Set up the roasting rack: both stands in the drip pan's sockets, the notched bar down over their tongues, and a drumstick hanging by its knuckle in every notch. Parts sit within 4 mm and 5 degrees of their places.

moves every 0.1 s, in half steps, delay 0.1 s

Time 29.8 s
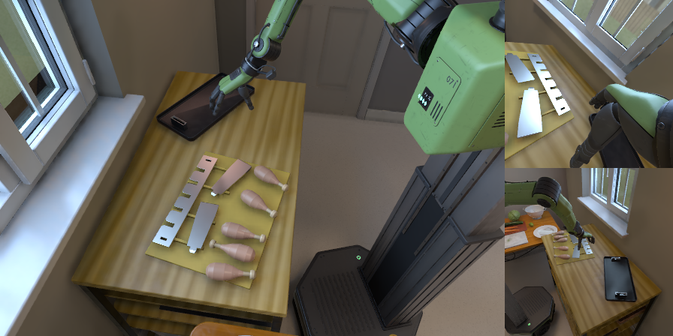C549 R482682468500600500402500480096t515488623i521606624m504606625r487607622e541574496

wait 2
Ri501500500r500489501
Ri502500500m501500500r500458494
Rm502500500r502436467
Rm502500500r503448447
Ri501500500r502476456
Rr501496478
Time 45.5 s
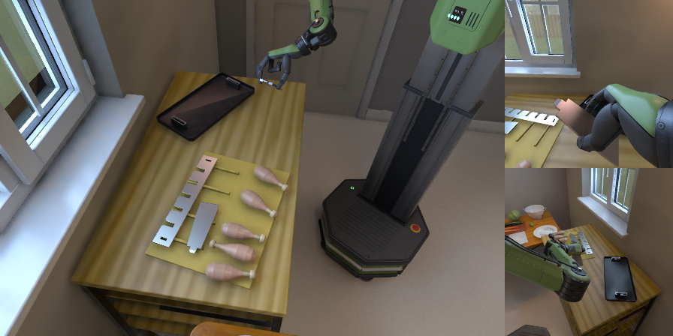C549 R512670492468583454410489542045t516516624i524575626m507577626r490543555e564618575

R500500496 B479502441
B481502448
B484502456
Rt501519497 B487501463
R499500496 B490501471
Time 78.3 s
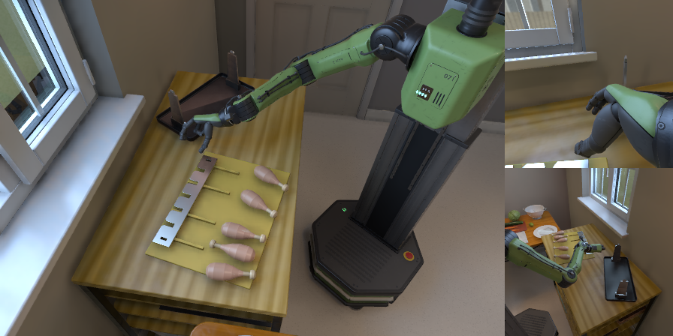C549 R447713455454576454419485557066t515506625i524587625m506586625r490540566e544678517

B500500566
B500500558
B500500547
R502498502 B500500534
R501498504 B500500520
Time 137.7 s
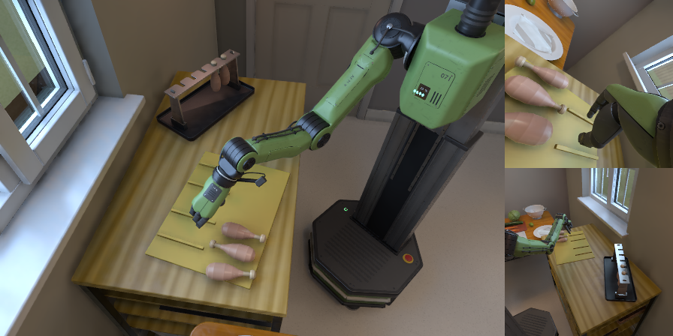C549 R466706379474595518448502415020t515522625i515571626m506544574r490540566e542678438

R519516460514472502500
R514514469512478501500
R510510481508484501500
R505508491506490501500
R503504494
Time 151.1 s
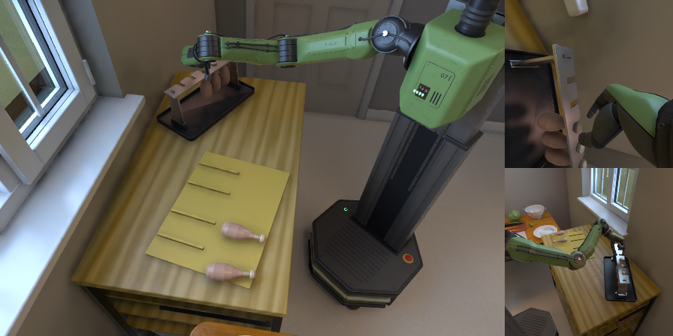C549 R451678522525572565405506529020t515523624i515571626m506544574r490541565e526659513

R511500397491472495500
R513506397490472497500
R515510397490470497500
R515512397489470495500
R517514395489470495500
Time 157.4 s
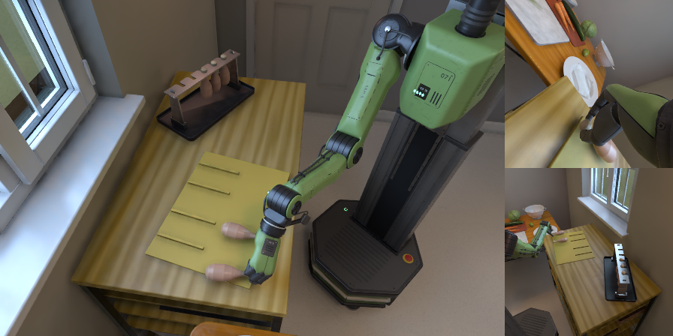C549 R498720347460591499492496400010t515528624i515562625m506544568r490541560e564685426

R486456500500500502500
R482450502m500500498r500501499
R479456503501500504500
R482466502
R488478500500500502500
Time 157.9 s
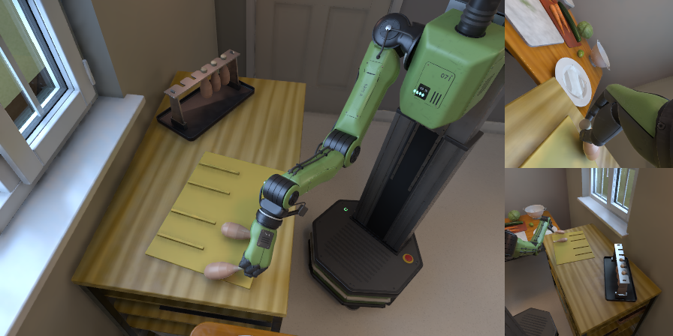C549 R494710347458591500492497400010t515528624i515562625m507544565r490542558e561682424

R494488501500500502500
hold
R498498500
hold
hold
hold
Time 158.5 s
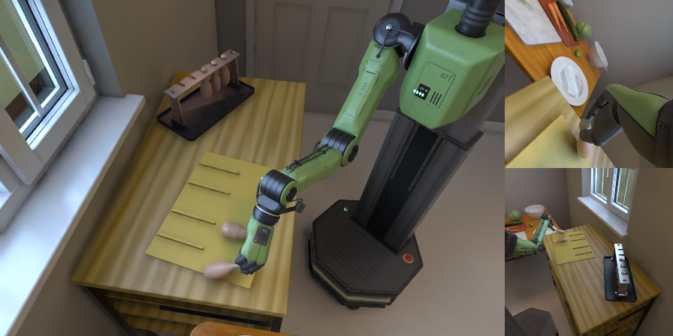C549 R492707347457590500492497400010t515528624i515562625m507544564r490542558e559680424

hold
R500500502
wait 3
R496490500500502496500t501513496i502488496
R492478501503506492500t502520494i503481494
R488462500503510488500t502521493i503480493r500500499
R488454500504512484500m500501499
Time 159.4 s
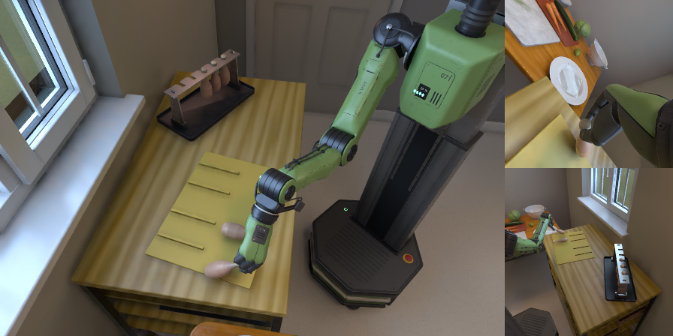C549 R492705348459591502490498401009t516529624i516562625m507544564r490542558e558678423

R490460503498520484500
R493474507490526483500m500501499r500501499
R497484510488530482500
R495484507486530484500
R495482507486530484500
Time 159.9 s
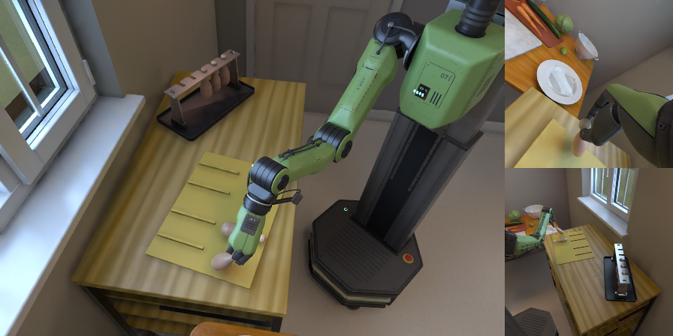C549 R490696349476597504470497405009t516530624i515562626m507545563r489543556e553673421

R495484509486530484500
R493484511484530484500
R492484513484532484500
R492482515484530484500
R492482517486530484500
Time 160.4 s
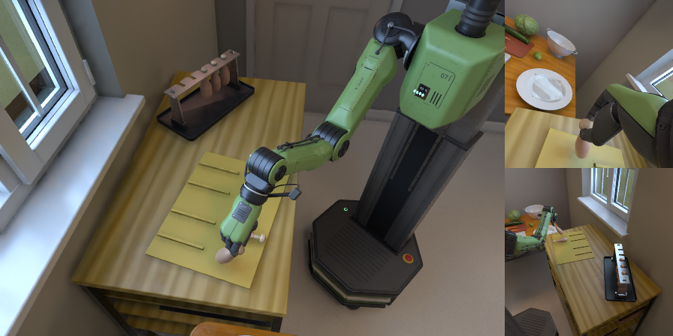C549 R489692351492599494443491419009t516530624i515562626m507545563r490543556e551674423

R489480521484530486500
R487480523484532486500
R485480526484532486500t500520494
R484478528483530488500
R482478532485530488500
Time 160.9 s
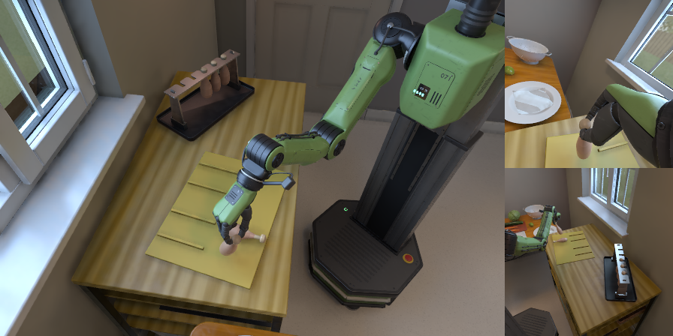C549 R486687356502598480420490441009t516530624i515562626m507545563r490543556e550676427

R479476536485532488500
R477474541483534490500
R474472547485534490500
R469470555487534492500
R466468560487534494500
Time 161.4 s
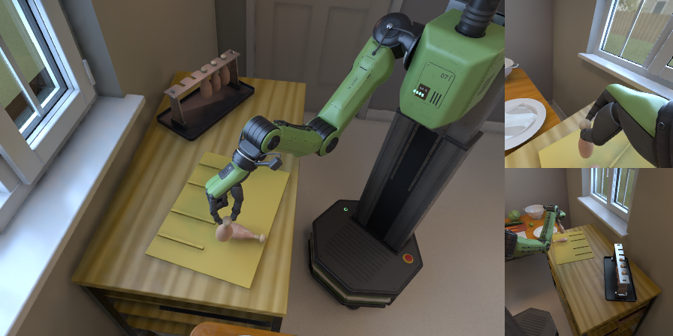C549 R481680366504593464405493470009t515530624i515562626m507545563r490543556e546678433

R463468570489536495500
R460464578489536495500
R457462583490536497500
R455462589492536499500
R454462593494536499500
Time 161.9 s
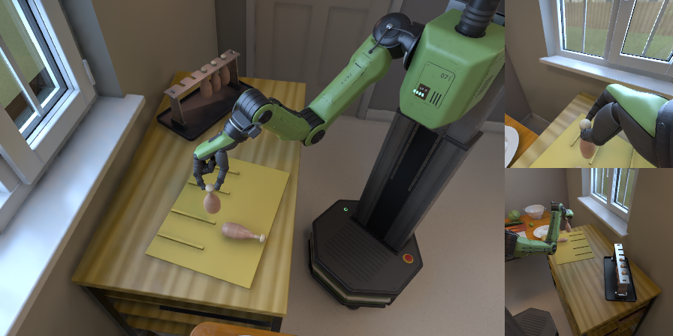C549 R469670385495588453400496504009t514530624i515562626m507545563r490543556e538678445

R456464593496534500500
R456464595498534500500
R456466595498534500500t503520493
R458466598500534500500
R460468598500532500500
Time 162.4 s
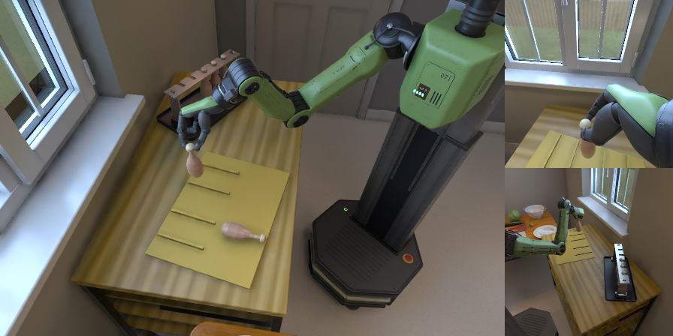C549 R456660410479586453407497536009t514530624i515562626m507545563r490543556e528673459

R462468598500532500500
R463470600500532500500
R465470600502532502500
R465472600502530502500
R467476603502530500500
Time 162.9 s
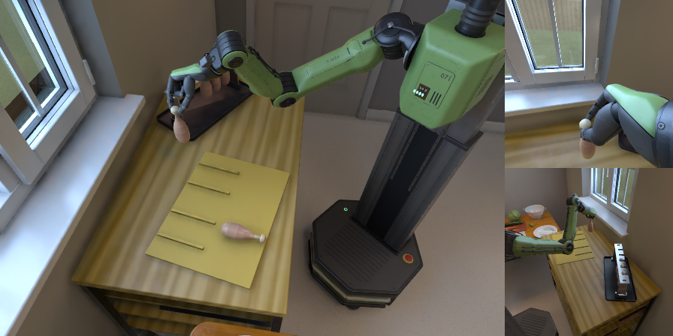C549 R444652437466586461422497563009t515530624i515562626m507545563r490543556e520665473

R471478603500530500500
R473478603500530502500
R473480603500530502500
R475482606500530502500
R479486606501528504500
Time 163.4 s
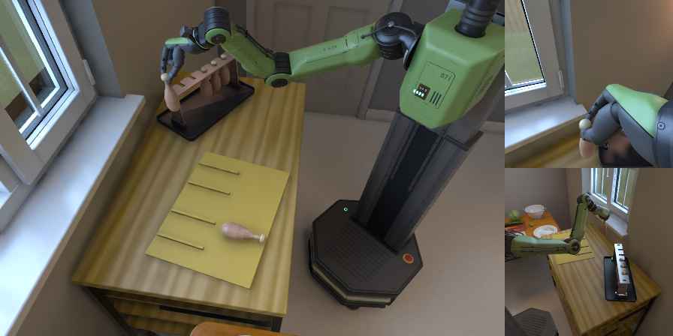C549 R435646465456585472443497582009t515530624i515562626m507545563r490543556e517657487

R481492606501528504500
R483498607501530504500
R485504607501530504500
R488510599501528504500
R495508560501518504500
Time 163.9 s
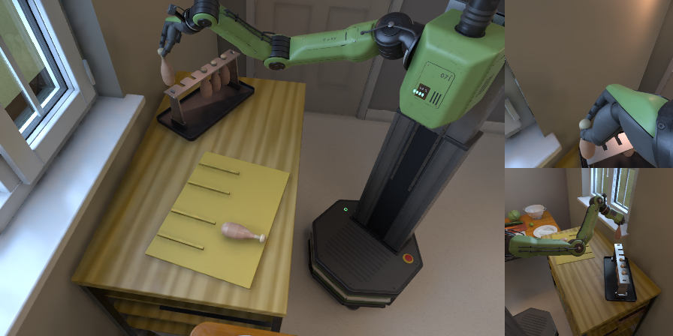C549 R428644495447584486468495595009t515530624i515562626m507545563r490543556e517650500

R500502520
hold
hold
hold
hold
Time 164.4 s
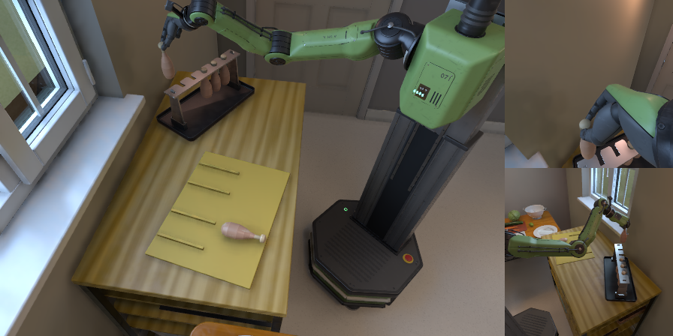C549 R427645503445583491476495597009t515530624i515562626m507545563r490543556e518649504

hold
R502498496
hold
hold
hold
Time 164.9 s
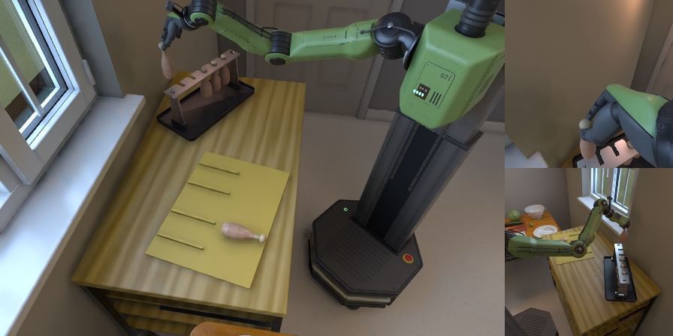C549 R427645503445583491476495597009t515530624i515562626m507545563r490543556e518649504

R497520540500514500500t504520493
R494544578500526502500
R498566582498530500500
R505582569498530498500
R514592550499530496500
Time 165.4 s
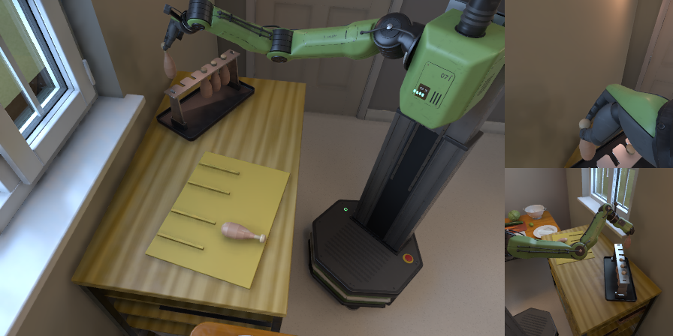C549 R426654516444583499491495599009t516530624i515562626m507545563r490543556e520650508

R522594537497530496500
R527588528497528496500
R526576519496524498500
R519552508496516498500
R514530504498510498500
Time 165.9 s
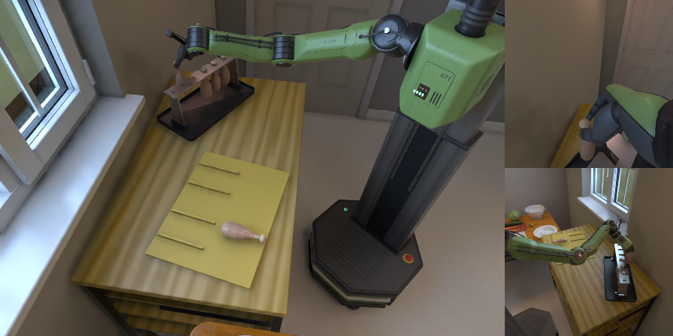C549 R431679527447584510517499599009t516530624i515562626m507545563r490543556e524656510

R508512501
Rt501520493
hold
hold
hold
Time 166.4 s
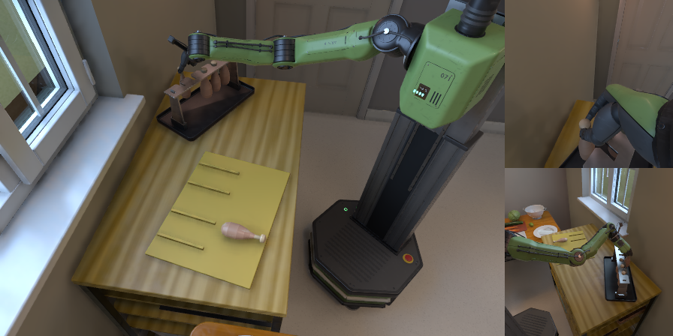C549 R433683527449585512521499598009t516530624i515562626m507545563r490543556e524658510

hold
R500496498
hold
hold
hold
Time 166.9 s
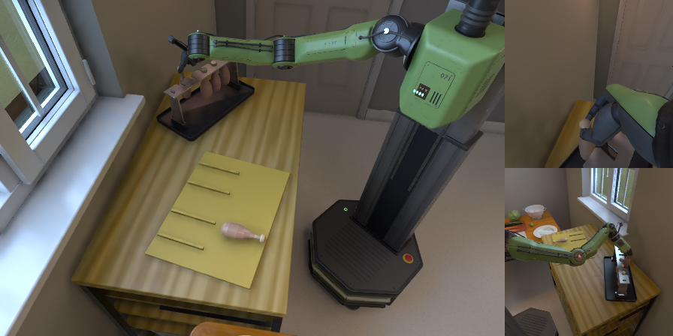C549 R433683527449585511521499598009t516530624i515562626m507545563r490543556e524658510

R509498493501502504500
R518498486505506509500
R525498481505506509500
R527498477505504507500
R525500479503504504500
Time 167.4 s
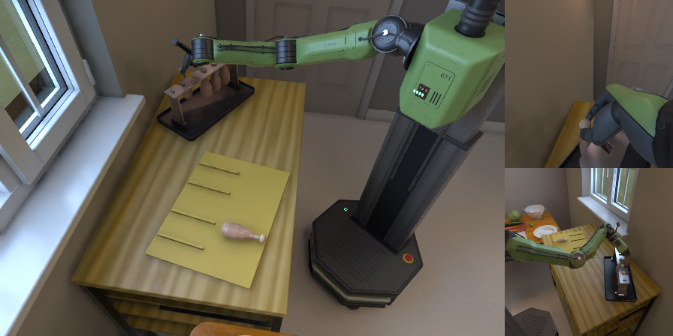C549 R436683525445582515524498597009t516530624i515562626m507545563r490543556e526660512

R520500484502504502500
R518498486500504500500
R518500484500504498500
R520500482500504500500
R520500482500504500500
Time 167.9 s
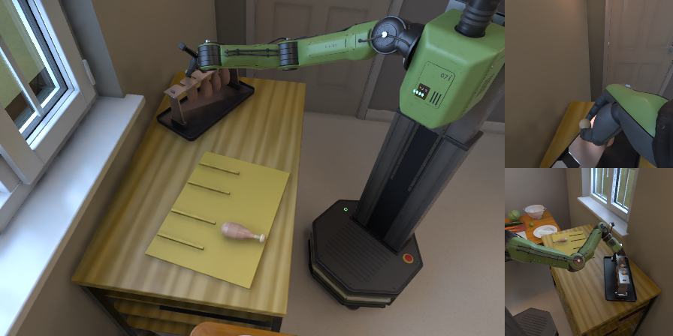C549 R442683520444581519527497596009t516530624i515562626m507545563r490543556e528662514

R516502488
R511504491500502500500
R507504495
hold
R500500500
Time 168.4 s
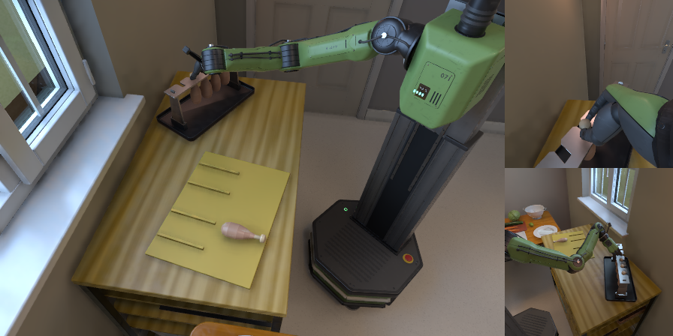C549 R446684517444581520530496595009t516530624i515562626m507545563r490543556e529664514

hold
hold
Rt501515495i503485495
Rt500505499i501495499
Rt500499500i500501500
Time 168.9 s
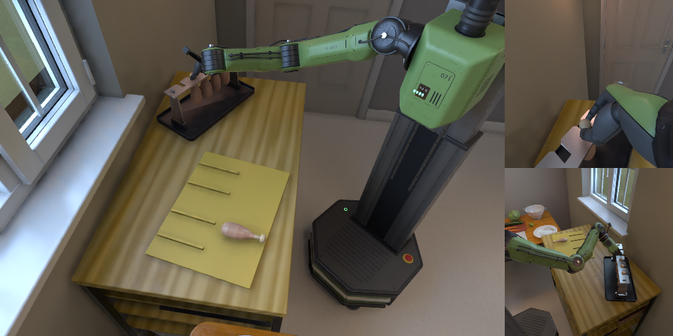C549 R445684518445581520530496595009t516530624i515562626m507545563r490543556e529664514

Rt500498500i499502500
Rt500497500i499503500
Rt501496500i500504500
Rt500495500i500507500m500498503r500498504
Rm500499504r500497506
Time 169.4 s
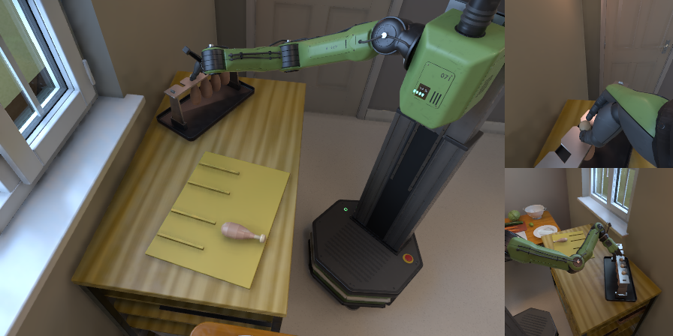C549 R445684517445581520530497595013t515527624i515565626m507545563r490543556e529664514

Rm500498507r500497507
Rm500499507r500499505
Rm500500506r500500504
Rm500500502
Rm500500502
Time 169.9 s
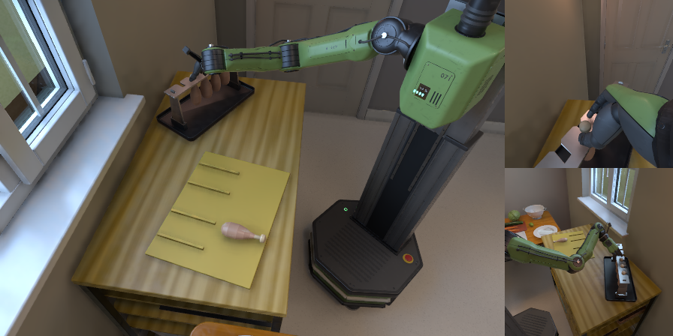C549 R445684517444581520530497595020t515523624i515572626m507543572r490540564e529664514

Rm500500502
R500498498
R502488498
R502478498
R503470490502494498500
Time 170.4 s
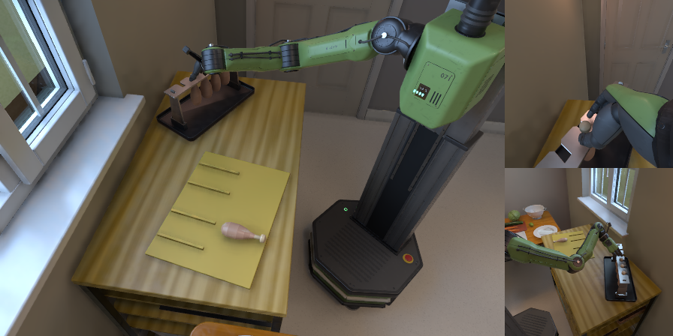C549 R446683517445581520530496595020t515523624i515572626m507543574r490540565e529663514

R505470478504484497500
R505480462507474495500
R506492452509468491500
R507498446509466491500
R507502444507466491500
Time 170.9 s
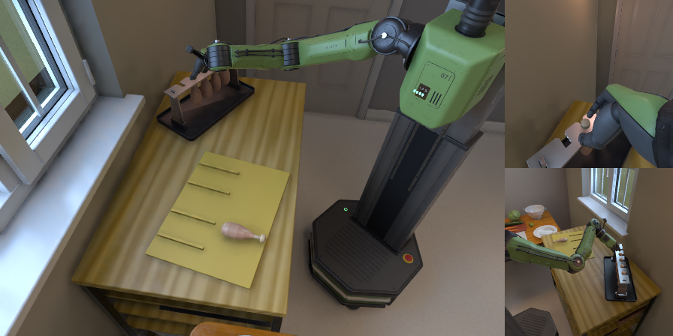C549 R447677510445582515512490599020t515523624i515572626m507543574r490540566e529663515

R509504443507466489500
R509504443507464489500
R511506443507464489500
R513506441507466489500
R514506439507466491500
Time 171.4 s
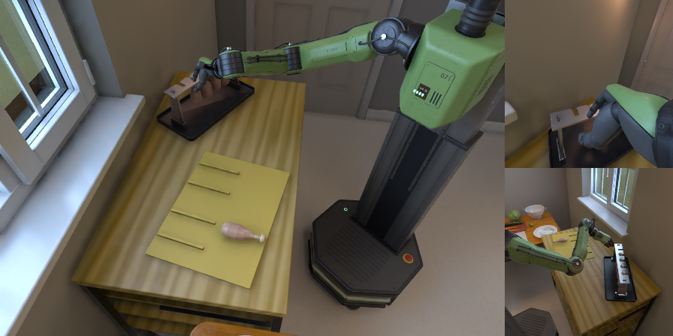C549 R449678496449586505481483597020t515523624i515572626m507543574r490540566e531667514

R514508439507464491500
R516510439507464491500
R518510440507466491500
R520510440509466491500
R518510440509464491500
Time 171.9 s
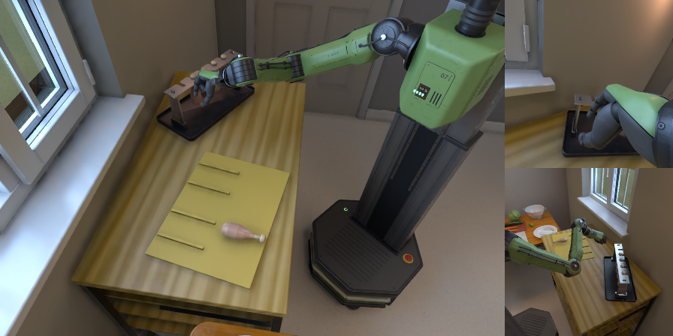C549 R455681477458591496446479582020t515523624i515572626m507543574r490540566e533672510

R518512438509464491500
R520512438507466491500
R522512438507466493500
R522512436509464493500
R524514436509464493500
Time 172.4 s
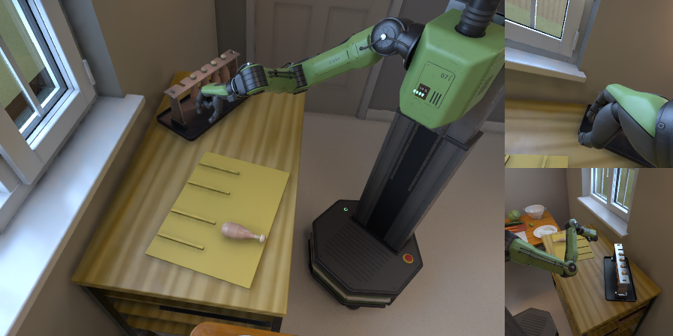C549 R461684461468594491421479557020t515523624i515572626m507543574r490540566e536679503

R524514435509464493500
R524514435509464493500
R524516435509466493500
R526516435509466493500
R526516435509464495500
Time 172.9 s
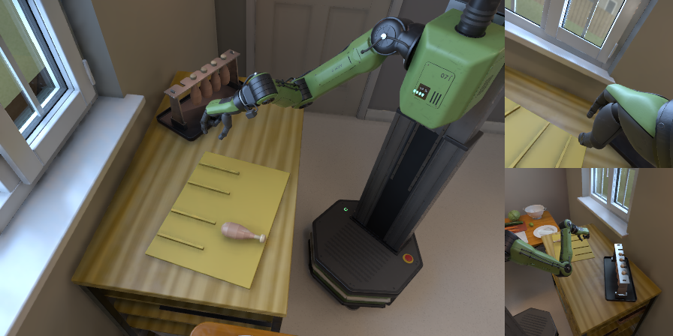C549 R467687445477597491406480529020t515523624i515572626m507543574r490540566e539686493

R526516435509464495500
R529516433511464495500
R529516433511464495500
R530518433511466495500
R530518433509466495500
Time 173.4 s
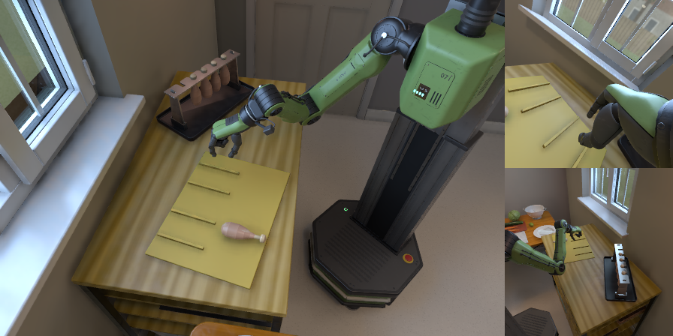C549 R476692426485599495402484490020t515523624i515572626m507543574r490540566e544692479

R530518433511464495500
R530518433511464495500
R530518433510466497500
R532518435510464497500
R534518438510464497500
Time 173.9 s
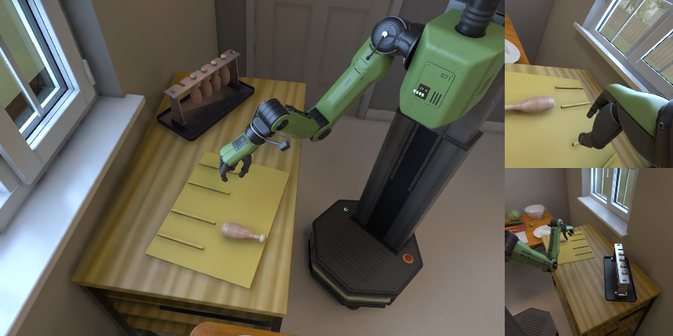C549 R484697409490599500410491457020t515523624i515572626m507543574r490540566e551695463

R532518437510466497500
R532518437510466497500
R532518437510464497500
R531518443510468497500
R520510466506480499500
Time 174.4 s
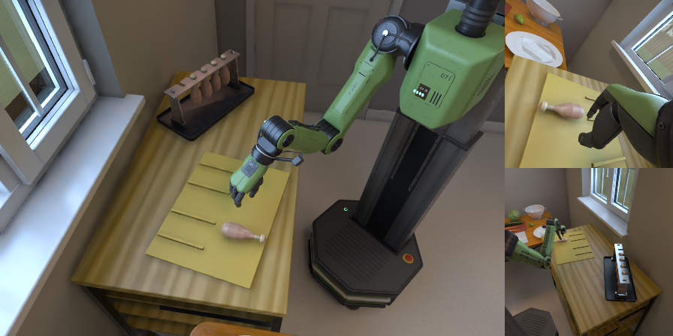C549 R493703392491599508430499428020t515523624i515572626m507543574r490540566e557695449

R507504489
hold
hold
hold
hold
